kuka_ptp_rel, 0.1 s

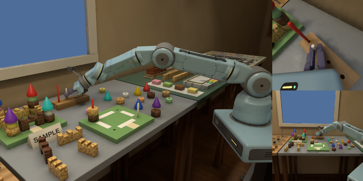R joints 12 72 -9 44 69 31 92, 902 -158 58, 83 15 -53, 16 -99 -2, 6. Torso joints 509. Camera 609 892 439, -4 -94 -33, -100 4 1

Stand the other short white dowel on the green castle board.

PTP_REL {A1 -0.25, A2 -0.72, A3 -0.41, A4 0.37, A5 -0.37, A6 0.26, A7 0.62}
GRIP(0.0)
